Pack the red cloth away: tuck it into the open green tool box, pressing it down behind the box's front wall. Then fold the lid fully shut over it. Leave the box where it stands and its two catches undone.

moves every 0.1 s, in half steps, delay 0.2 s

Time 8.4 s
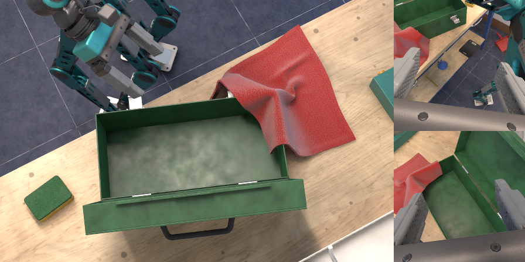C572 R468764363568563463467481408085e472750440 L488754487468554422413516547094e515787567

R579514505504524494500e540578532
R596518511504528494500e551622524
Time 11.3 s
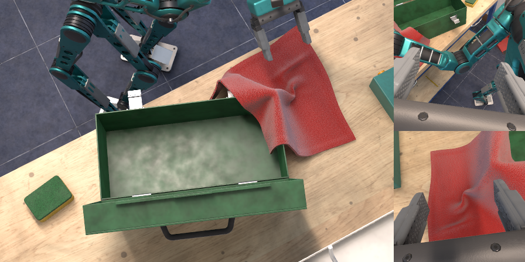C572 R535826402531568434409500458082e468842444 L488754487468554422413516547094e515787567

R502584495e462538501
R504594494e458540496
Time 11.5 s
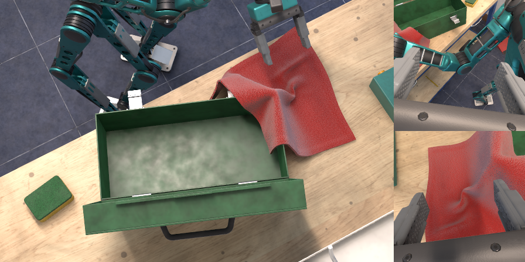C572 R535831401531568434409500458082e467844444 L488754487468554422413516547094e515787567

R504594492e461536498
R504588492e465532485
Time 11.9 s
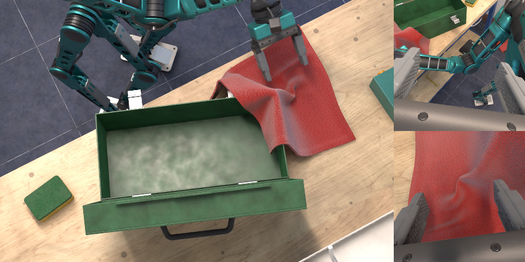C572 R536851400530568433409500458082e458852444 L488754487468554422413516547094e515787567

R507548485e489508487
R506538487500500500460e493506492
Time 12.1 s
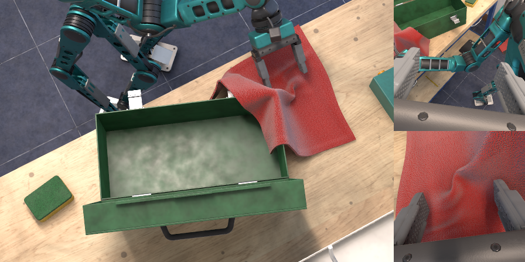C572 R537860398530568433409500458082e454855440 L488754487468554422413516547094e515787567

R503522490500500500490
R500518496503500501490
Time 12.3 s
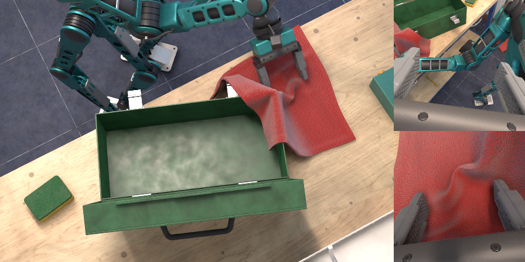C572 R537863397531568433409500458082e454856439 L488754487468554422413516547094e515787567

R501520497503500501490
R502518499503500501490
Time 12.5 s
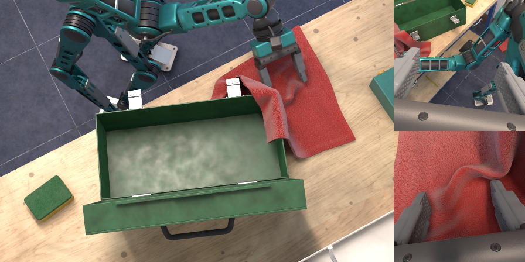C572 R537863396531567433409500459073e453856439 L488754488468554422413516547094e515787567

R502518499503500503490
R501520497505500502490
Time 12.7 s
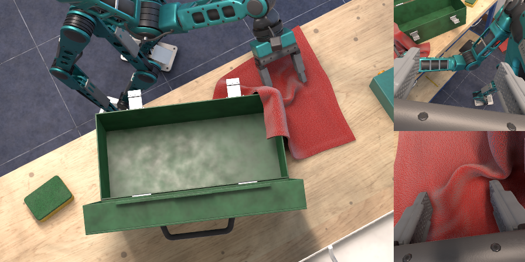C572 R537863396531567432409500459068e453856439 L488754488468554422413516547094e515787567

R499518498504500500490
R499518498503500501490
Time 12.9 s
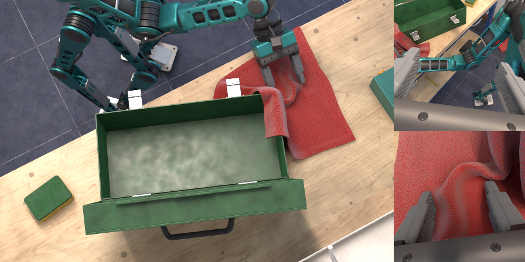C572 R538863396531567432409500459063e454856439 L488754487468554422413516547094e515787567

R500520500503500503490
R500520500503498503490
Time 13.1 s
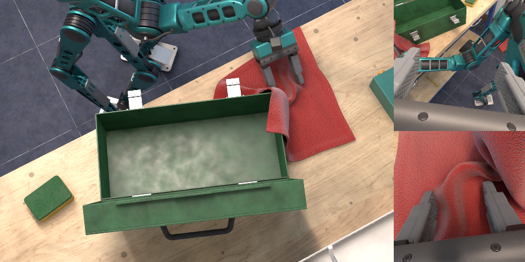C572 R537863396531567432409501459054e454856439 L488754487468554422413516547094e515787567

R500518500505498502490
R500518500505500502490
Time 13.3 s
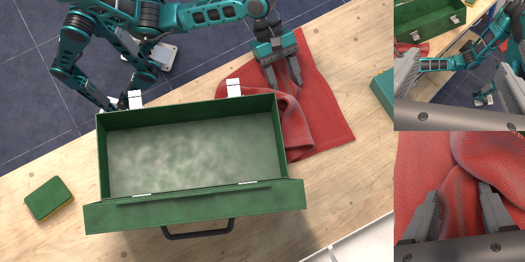C572 R537863396531567432409500459045e454856439 L488754487468554422413516547094e515787567

R500520500503500503490
R500518500503500503490
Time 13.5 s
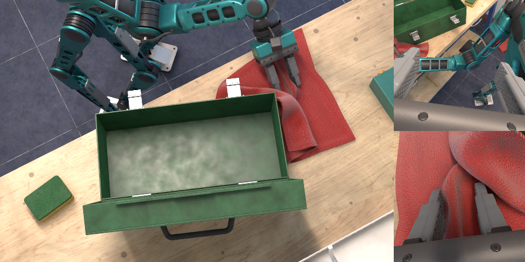C572 R537863396531567433409500459035e454856439 L488754487468554422413516547094e515787567

R500518500503500503490
R500520500503500503490
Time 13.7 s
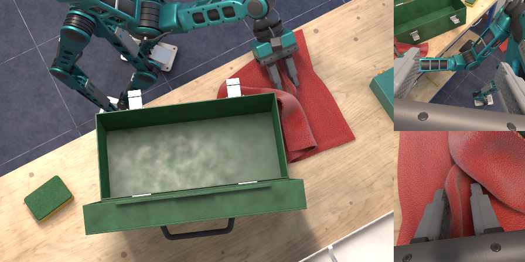C572 R538863396531567432409500459026e454856439 L488754487468554422413516547094e515787567

R498518501503500503490
R498518501503500503492
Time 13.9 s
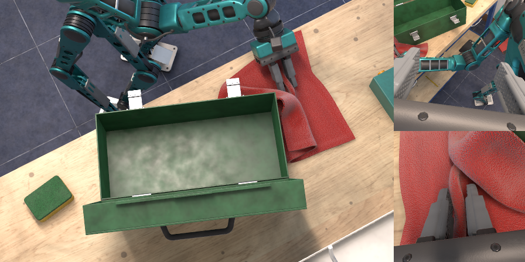C572 R538863396531567432409500459017e454856439 L488754487468554422413516547094e515787567

R500520500503500503494
R500520500503500503495
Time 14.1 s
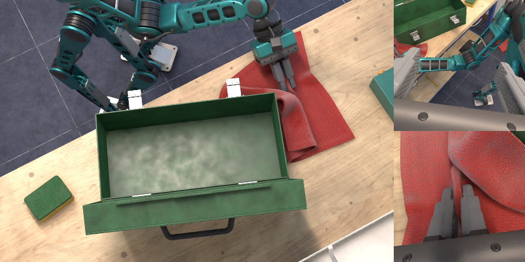C572 R538863396531567432409500459010e454856439 L488754487468554422413516547094e515787567

hold
hold
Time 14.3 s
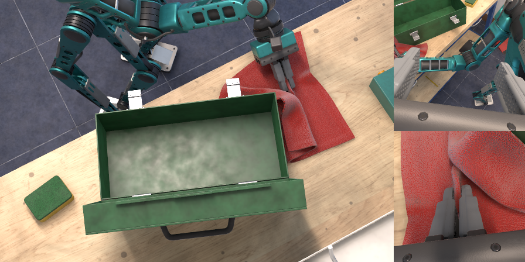C572 R538863396531567432409501459008e454856439 L488754487468554422413516547094e515787567

hold
R498510501
R497500503
R496478506
R495450508
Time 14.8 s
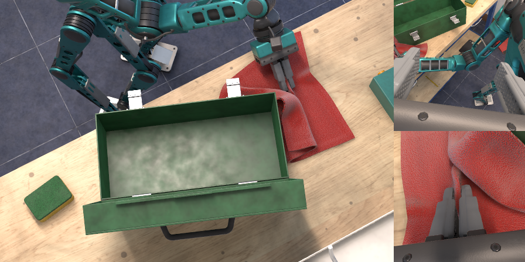C572 R537863396531567433409500459008e454856439 L488754487468554422413516547094e515787567

R495424510e525480499
R494412513e533472496
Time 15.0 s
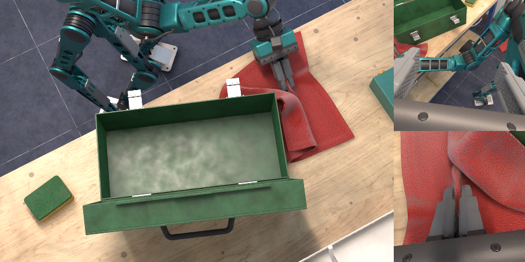C572 R537862397530568433409500459008e454856440 L488754487468554422413516547094e515787567

R494404507e537466497
R494398500497502499500e541460495
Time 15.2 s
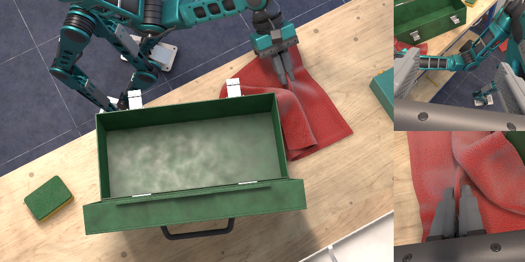C572 R536851398530568433409500459008e459852439 L488754487468554422413516547094e515787567

R493398492497504499500e543458490
R494400483496506500500e544454486
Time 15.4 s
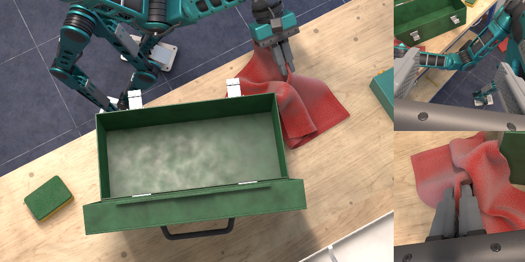C572 R536840399530568433409500459008e463848439 L488754487468554422413516547094e515787567

R495400474495508498500e542450480
R495402468492508496500e538446475
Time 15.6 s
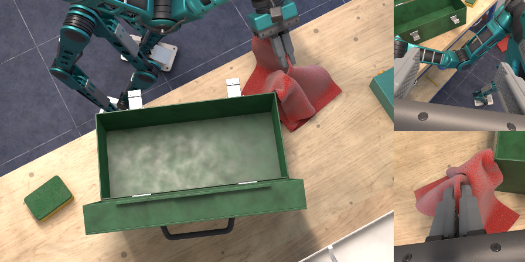C572 R535829397530567432408500460008e468843437 L488754487468554422413516547094e515787567

R494404466492508496500e535446472
R492404462492508496500e533442475
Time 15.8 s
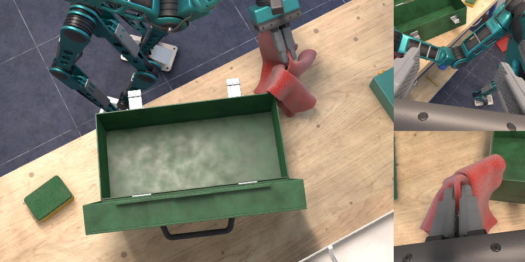C572 R534818394528565430407500463008e472837435 L488754487468554422413516547094e515787567

R489406459492508496500e531442491
R482408458492510496500e527442492
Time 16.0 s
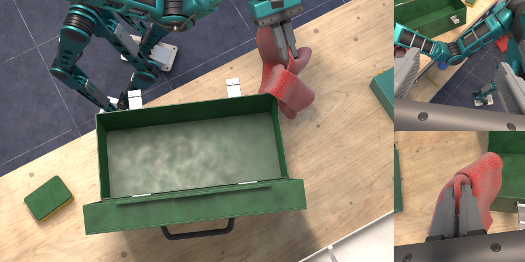C572 R534807390527563427406500466008e476830432 L488754487468554422413516547094e515787567

R474414452493510498500e520448480
R465420445493510498500e517452483
